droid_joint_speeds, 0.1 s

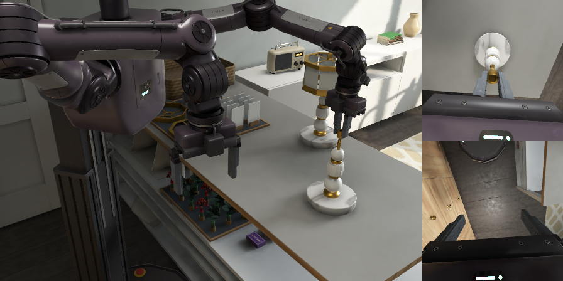R joints 159 55 -142 125 -79 33 -169, 383 -279 1120, 0 0 -100, 69 72 0, 110. L joints 104 24 -120 54 -78 24 -8, 631 256 1000, 0 0 -100, 79 -61 0, 20. Torso joints 766. Base. Camera 614 -947 1594, -27 83 -48, 95 31 -1

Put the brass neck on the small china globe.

[0.00, 0.00, 0.00, 0.00, 0.00, 0.00, 0.00, 0.00, -0.03, 0.01, 0.00, 0.01, 0.03, -0.02, 0.01, 1.00, 0.000, 0.000, 0.000, 0.00]
